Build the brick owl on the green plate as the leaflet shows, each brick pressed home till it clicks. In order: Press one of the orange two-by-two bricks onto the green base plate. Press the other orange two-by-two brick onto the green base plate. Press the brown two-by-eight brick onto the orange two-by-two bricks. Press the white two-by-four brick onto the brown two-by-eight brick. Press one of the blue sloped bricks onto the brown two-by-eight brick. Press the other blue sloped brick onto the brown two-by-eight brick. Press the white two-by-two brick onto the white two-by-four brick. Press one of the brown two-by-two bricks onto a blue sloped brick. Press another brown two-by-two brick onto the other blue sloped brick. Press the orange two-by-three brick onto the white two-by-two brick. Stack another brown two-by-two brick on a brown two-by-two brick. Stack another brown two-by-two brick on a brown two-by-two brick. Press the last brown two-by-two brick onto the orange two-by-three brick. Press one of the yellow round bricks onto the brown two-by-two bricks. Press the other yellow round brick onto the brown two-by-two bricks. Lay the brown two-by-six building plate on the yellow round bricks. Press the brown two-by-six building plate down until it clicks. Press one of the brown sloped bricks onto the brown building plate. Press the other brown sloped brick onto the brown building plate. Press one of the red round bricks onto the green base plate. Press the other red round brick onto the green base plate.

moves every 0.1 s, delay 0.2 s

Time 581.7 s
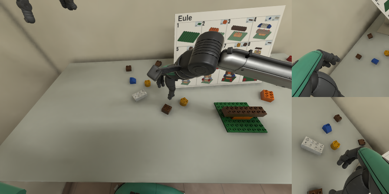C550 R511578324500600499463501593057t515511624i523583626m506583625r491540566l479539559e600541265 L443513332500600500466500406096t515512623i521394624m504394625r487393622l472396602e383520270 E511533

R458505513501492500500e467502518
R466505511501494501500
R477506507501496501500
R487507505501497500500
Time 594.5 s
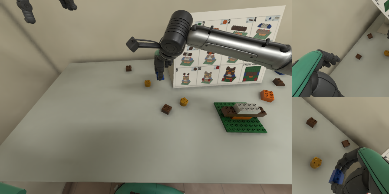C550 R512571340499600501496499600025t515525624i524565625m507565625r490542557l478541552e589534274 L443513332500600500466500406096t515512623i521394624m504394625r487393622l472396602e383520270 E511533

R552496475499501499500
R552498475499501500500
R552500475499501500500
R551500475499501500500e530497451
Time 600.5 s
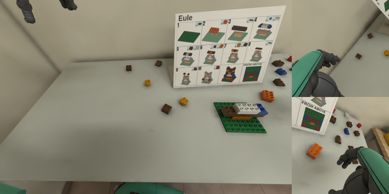C550 R630572299501600500550500587057t515510624i524583625m507582625r490540566l478539559e624529192 L443513332500600500466500406096t515512623i521394624m504394625r487393622l472396602e384520270 E511533

B495470522
B494465525
B494460528
B493456531
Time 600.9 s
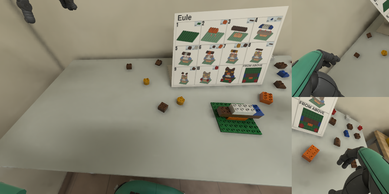C550 R630572299500600500550500587057t515510624i524583625m507582625r490540566l478539559e624529192 L443513332500600500466500406096t515512623i521394624m504394625r487393622l472396602e384520270 E511533

B493452534
B492449537
B492446539
B492443541
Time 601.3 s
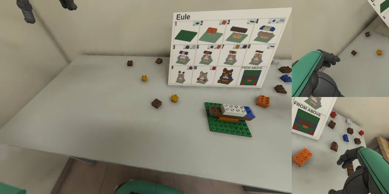C550 R630572299500600500550500587057t515510624i524583625m507582625r490540566l478539559e624529192 L443513332500600500466500406096t515512623i521394624m504394625r487393622l472396602e384520270 E511533

B492441542
B491440543
B491439544
B491439544
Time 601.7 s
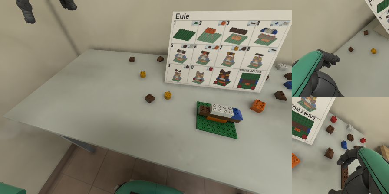C550 R630572299500600500550500587057t515510624i524583625m507582625r490540566l478539559e624529192 L443513332500600500466500406096t515512623i521394624m504394625r487393622l472396602e383520270 E511533

B491439544
B491440543
B492441542
B492443541
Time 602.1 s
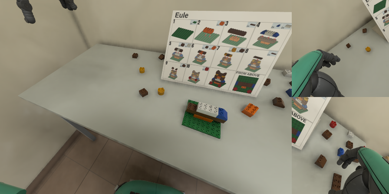C550 R630573299500600500550500587057t515510624i524583625m507582625r490540566l478539559e623529192 L443513332500600500466500406096t515512623i521394624m504394625r487393622l472396602e383520270 E511533

B492445540
B492448537
B493452534
B493456532
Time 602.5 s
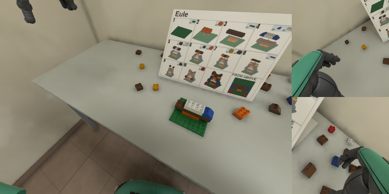C550 R630573299500600500550500587057t515510624i524583625m507582625r490540566l478539559e623529192 L443513332500600500466500406096t515512623i521394624m504394625r487393622l472396602e383520270 E511533

B493460529
B494464526
B495469522
B496474519
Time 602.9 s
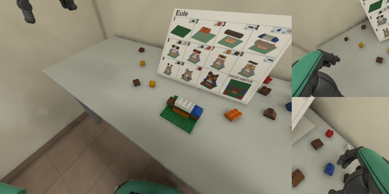C550 R630573299500600500550500587057t515510624i524583625m507582625r490540566l478539559e625529193 L443513332500600500466500406096t515512623i521394624m504394625r487393622l472396602e384520268 E511533

B497480514
R499499500 B498485510
B498491506
hold
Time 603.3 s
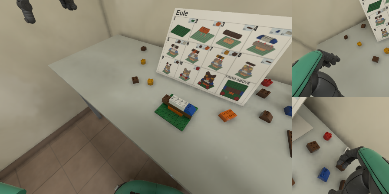C550 R630573299500600500550500587057t515510624i524583625m507582625r490540566l478539559e623529192 L443513332500600500466500406096t515512623i521394624m504394625r487393622l472396602e383520270 E511533

hold
hold
hold
hold
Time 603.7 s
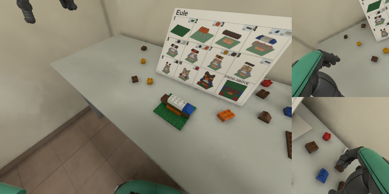C550 R630573299500600500550500587057t515510624i524583625m507582625r490540566l478539559e623529192 L443513332500600500466500406096t515512623i521394624m504394625r487393622l472396602e383520270 E511533

hold
hold
hold
E497500
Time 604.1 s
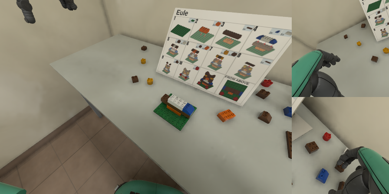C550 R630573299500600500550500587057t515510624i524583625m507582625r490540566l478539559e623529192 L443513332500600500466500406096t515512623i521394624m504394625r487393622l472396602e383520270 E511533

E479497
E452493
E429489
E425488
E444491
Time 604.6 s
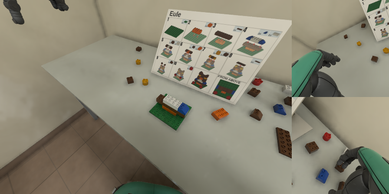C550 R625573307500600500544500590057t515510624i524583625m507582625r490540566l478539559e626529200 L436513328500600500472500404096t515512623i521394624m504394625r487393622l472396602e381520262 E507532

hold
hold
hold
hold
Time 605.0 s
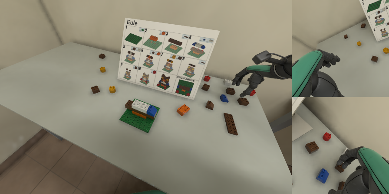C547 R601574335500600500520500598057t515510624i524583625m507582625r490540566l478539559e628530232 L413514308500600500497500400096t515512623i521394624m504394625r487393622l472396602e376521231 E492530

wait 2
R498504503
R496509506
R494516509500501500500
R493521511
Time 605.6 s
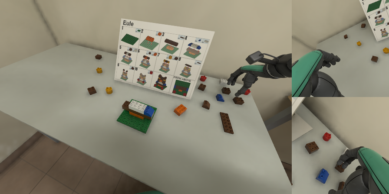C547 R599574337500600500519500598057t515510624i524583625m507582625r490540566l478539559e628530234 L412514307500600500498500400096t515512623i521394624m504394625r487393622l472396602e376521229 E491529

R495520508
R498515504
R499507501
R500502500
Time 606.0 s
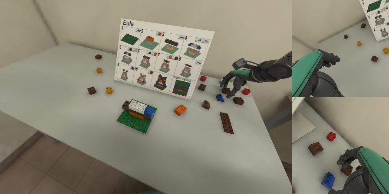C547 R597582341500600500519500598057t515511624i524583625m507582625r490540566l478539559e628531239 L412514307500600500498500400096t515512623i521394624m504394625r487393622l472396602e376521229 E491529

hold
hold
R500506500t500503500i500497500m499497500
R500512499500501501500t500505500i500495500m499495500
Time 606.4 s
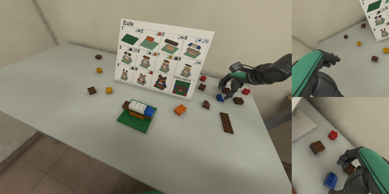C547 R597584342500600500519500598057t515511624i524583625m507582625r490540566l478539559e628531239 L412514307500600500498500400096t515512623i521394624m504394625r487393622l472396602e376521229 E491529

R501514499i500495500m500495500
R501513499t500504500i500495500m500495500
R500510499t499504500i500495500m500495500
R500507499t499504500i500495500m500495500
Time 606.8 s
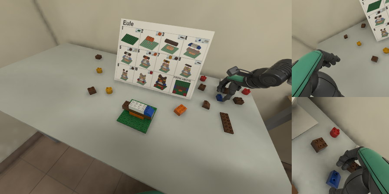C547 R597588341499600500520500598049t516514624i524579625m506578625r490540566l478539559e628531239 L412514307500600500498500400096t515512623i521394624m504394625r487393622l472396602e376521229 E491529

R500504500t500504500i500495500m500495500
R500502500t500504500i500495500m500495500
R500501500t500504500i500494500m500495500
Rt500505500i500494500m500495500
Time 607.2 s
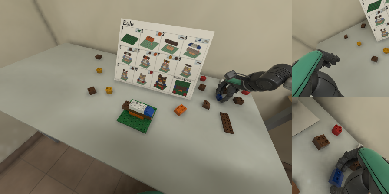C547 R597592341499600500520500598037t515520624i524571625m506571625r490540566l478539559e628531240 L412514307500600500498500400096t515512623i521394624m504394625r487393622l472396602e376521229 E491529

Rt500505500i500494500m500495500
R500499500t500500499i499499500m500498500
R498494499500499500500t501514497i499493498m500494498r500500499l501500499
R496490497500497500500t503529491i498487496m499488495r500500497l501500497
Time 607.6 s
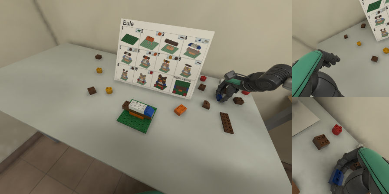C547 R597592341499600500520500598029t515522625i524566626m506566626r490540566l478539559e628532240 L412514307500600500498500400096t515512623i521394624m504394625r487393622l472396602e376521229 E491529

R492488495500494500500t504539485i497482493m499483492
R488488493500490500500t504537485i497481493r500500497l501500497
R484487491500487500500t504537485i497480493m500482492r500500497
R480487489500484500500l500500498
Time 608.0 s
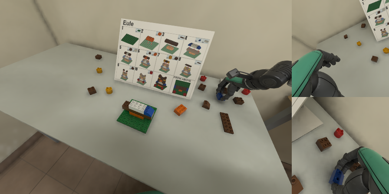C547 R594588340500600500514500599025t515525624i523565625m506565625r490540563l479539557e628531239 L412514307500600500498500400096t515512623i521394624m504394625r487393622l472396602e376521229 E491529

R478487488500482500500r500500497l500500498
R476487487500481500500
R475487487500481500500r500501497l500501498
R476488487500481500500
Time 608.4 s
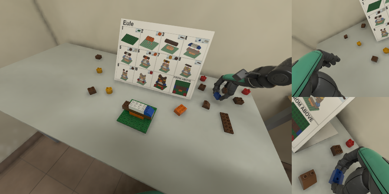C547 R587583336500600500493500600025t515525624i523565625m507565625r490540560l479539554e628530236 L412514307500600500498500400096t515512623i521394624m504394625r487393622l472396602e376521229 E491529

R476489487500480500500
R476489488500480500500i498480493r499501499l500501499
R475490488499481500500
R475491489499481500500
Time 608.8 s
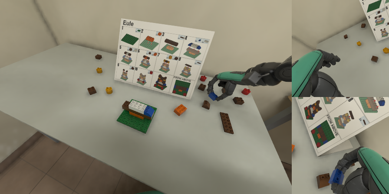C547 R575578329500600501461500592025t515525624i523565625m507565625r490541557l479540552e628529234 L412514307500600500498500400096t515512623i521394624m504394625r487393622l472396602e376521229 E491529

R475491490500481501500r500501499l500501499
R475492490500480501500
R475493490500480500500
R475494491500481500500
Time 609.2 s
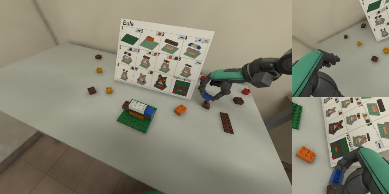C547 R564574325500600500437500578025t515525624i524565625m507565625r490542556l478542551e628530237 L412514307500600500498500400096t515512623i521394624m504394625r487393622l472396602e376521229 E491529

R475495492500481500500
R474496492499481500500
R474496492499481500500
R474497493500481501500
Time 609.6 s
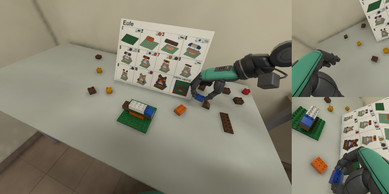C547 R553572321500600500417500556025t515525624i524565625m507565625r490542556l478542551e627531243 L412514307500600500498500400096t515512623i521394624m504394625r487393622l472396602e376521229 E491529

R475497494500480501500
R474498495500480500500e491502526
R474499496500481500500
R474499496500481500500
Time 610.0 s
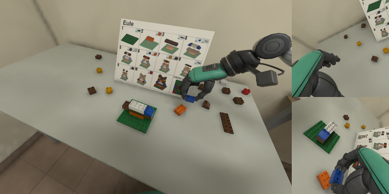C547 R542570318500600500404500530025t515525624i524565625m507565625r490542556l478542551e624533252 L412514307500600500498500400096t515512623i521394624m504394625r487393622l472396602e376521229 E491529

R474500496500481500500t505537485m498481491r500501500
R473499497500481500500
R473499497500481500500
R474500498500481500500e479501529
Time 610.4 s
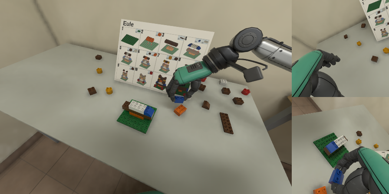C547 R531570316500600500400500501025t515525624i524565625m507565625r490543556l478542551e619534264 L412514307500600500498500400096t515512623i521394624m504394625r487393622l472396602e376521229 E491529

R474500499500481500500
R473499500500481500500
R473499500500480500500
R473500500500480500500
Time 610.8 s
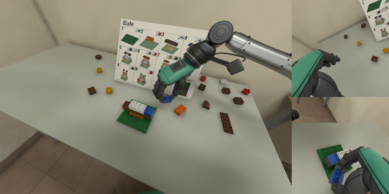C547 R520570316500600500404500473025t515525624i524565625m507565625r490543556l478542551e610535276 L412514307500600500498500400096t515512623i521394624m504394625r487393622l472396602e376521229 E491529

R473500501500481500500
R472500501500481500500
R472500501501481500500e466498521
R472500502501481500500e464497519
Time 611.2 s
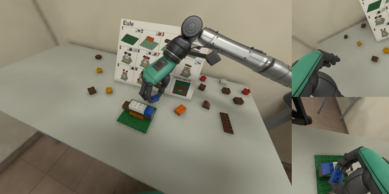C547 R508570316500600500416500446025t515525624i524565625m507565625r490543556l478542551e598537288 L412514307500600500498500400096t515512623i521394624m504394625r487393622l472396602e376521229 E491529

R473500503500481500500e462498518
R473500502500481500500e460499516
R473501503500481500500e460498513
R475500503501482500500
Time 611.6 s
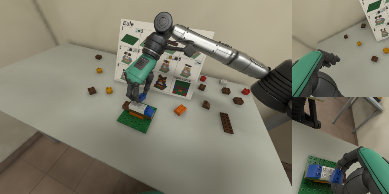C547 R496570317500600500435500424025t515525624i524565625m507565625r490543556l478542551e582536296 L412514307500600500498500400096t515512623i521394624m504394625r487393622l472396602e376521229 E491529

R479501502501485500500
R482502501501488500500
R488505501500492500500
R493507501500495500500
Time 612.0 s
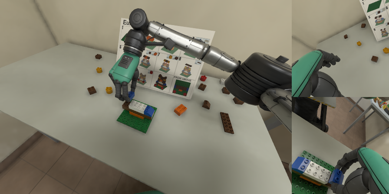C547 R486571318500600500455500411025t515525624i524565625m507565625r490543556l478542551e566535300 L412514307500600500498500400096t515512623i521394624m504394625r487393622l472396602e376521229 E491529

R497505500500497500500
hold
hold
hold
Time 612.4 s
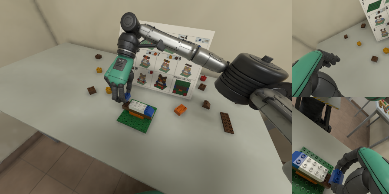C547 R483573318500600500462500408025t515525624i524565625m507565625r490543556l478542551e559536301 L412514307500600500498500400096t515512623i521394624m504394625r487393622l472396602e376521229 E491529

R502502499499501500500
R504504499498501500500
R503503499
R501502499499500500500
R500504499
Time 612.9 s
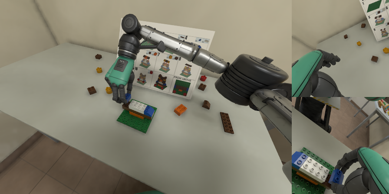C547 R484573318500600499461499408025t515525624i524565625m507565625r490543556l478542551e560537301 L412514307500600500498500400096t515512623i521394624m504394625r487393622l472396602e376521229 E491529

R501508499
R502510500
R503510500
R502508500
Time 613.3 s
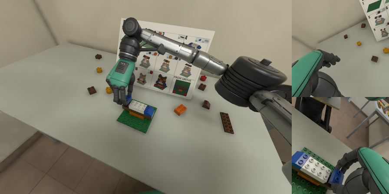C547 R484575317500600498461498408025t515525624i524565625m507565625r490543556l478542551e561538301 L412514307500600500498500400096t515512623i521394624m504394625r487393622l472396602e376521229 E491529

R501506499
R500504498
R499503497
R500506499
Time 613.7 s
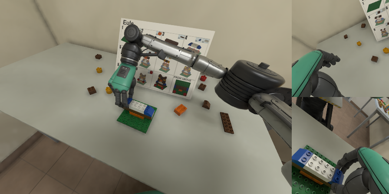C547 R485579317500600498461498408025t515525624i524565625m507565625r490543556l478542551e561540301 L412514307500600500498500400096t515512623i521394624m504394625r487393622l472396602e376521229 E491529

R501510501
R501510501
hold
hold
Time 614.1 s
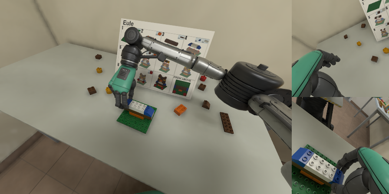C547 R485581317500600498461498408025t515525624i524565625m507565625r490543556l478542551e562541301 L412514307500600500498500400096t515512623i521394624m504394625r487393622l472396602e376521229 E491529

R500503501t503529490i499486495m498486494e501498500
R500500501t501510498i500495499m499495499e500496500
R501499501t500499500i499500500m501500500
R501498500t500499500i499501500m501501500
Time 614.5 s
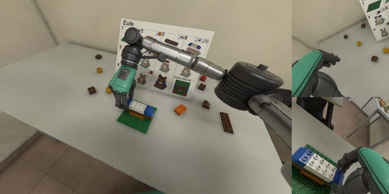C547 R485581317500600498461498408025t515525624i524565625m506565625r490543556l478542551e562540301 L412514307500600500498500400096t515512623i521394624m504394625r487393622l472396602e376521229 E491529

R501491500t500499500i499502500m501501500
R503482500500501501500t500499500i500502500m500502500
R513475502501505501500t500496500i500505500m500505500r500499501l500499501
R525473504501509501500t500492500i500510500m499511500r500500503
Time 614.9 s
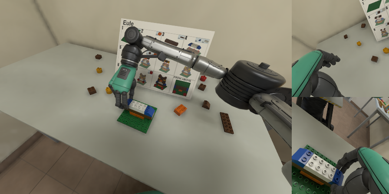C547 R485579317500600498461498408030t515522624i524567626m507567625r490543556l478542551e562539301 L412514307500600500498500400096t515512623i521394624m504394625r487393622l472396602e376521229 E491529

R540478507502513502500t500489500i500513500m499514500r500498506l500499504e544492491
R551486510503516502500t500492500r500499503l501497505e555495485
R557493511503518502500t500496500r500497504l501498505e557498479
R557497510502519502500m500501500r500498504l501499504e554501474
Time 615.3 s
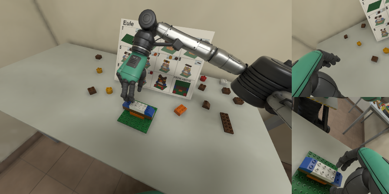C547 R495570319498600500450499413048t515515625i523578626m506578626r490542559l478541553e574536299 L412514307500600500498500400096t515512623i521394624m504394625r487393622l472396602e376521229 E491529

R556498510503519502500e550500470
R556500510503518501500r500500502e545500468
R556500511504518501500r500501501l500500501e540498466
R556502511504519500500r500501501
